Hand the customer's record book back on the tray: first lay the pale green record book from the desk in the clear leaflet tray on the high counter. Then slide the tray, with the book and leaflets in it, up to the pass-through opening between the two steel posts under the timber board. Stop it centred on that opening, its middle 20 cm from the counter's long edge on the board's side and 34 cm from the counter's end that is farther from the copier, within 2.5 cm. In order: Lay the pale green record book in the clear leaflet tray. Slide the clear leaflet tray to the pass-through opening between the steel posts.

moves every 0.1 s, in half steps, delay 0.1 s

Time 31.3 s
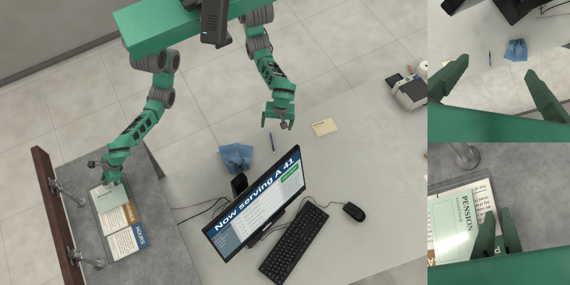C564 R339866384447582477459500591014e400853481 L525865441492600494401493514104e511839529

R506454502498500499540
R516436508500500500540
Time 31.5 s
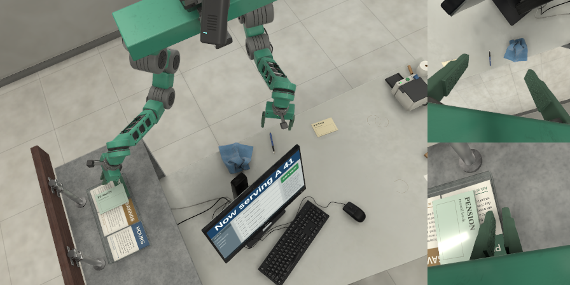C564 R339863384447582477459500591014e400853480 L525865441492600494401493514104e511839529

R535434520500500500540
R556446532500500500540
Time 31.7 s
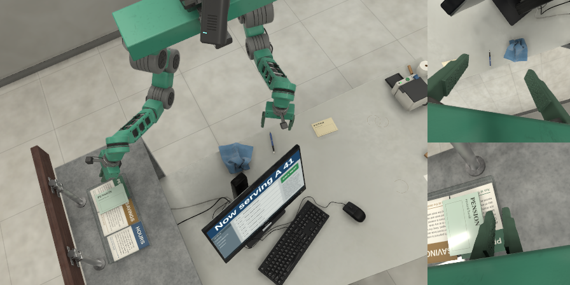C564 R341856385447581476459500591017e400851479 L525865441492600494401493514104e511839529

R573460540500500500540
R578462542500500500540
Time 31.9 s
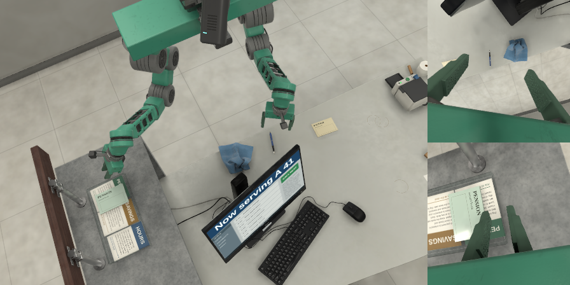C564 R348851389447581476459500591033e401850481 L525865440492600494401493514104e511838529

R574464541500500500540
R571468539502500501540
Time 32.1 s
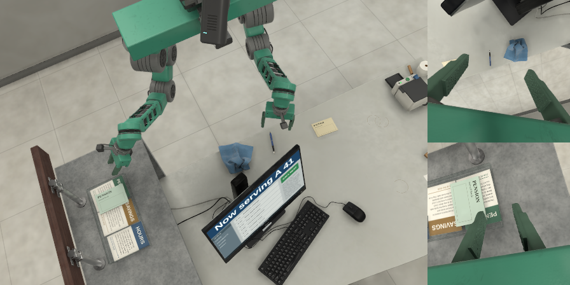C564 R356847393447581476459501591051e402848486 L525865441492600494401493514104e511838529

R560474533503500499540
R544480525501502498540
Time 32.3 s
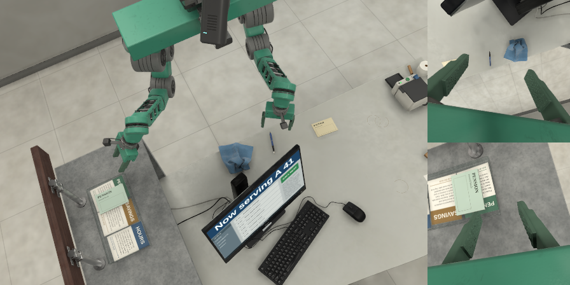C564 R363844397447581476459500591069e402847489 L525865441492600494401493514104e511838529

R525488514
R512496507
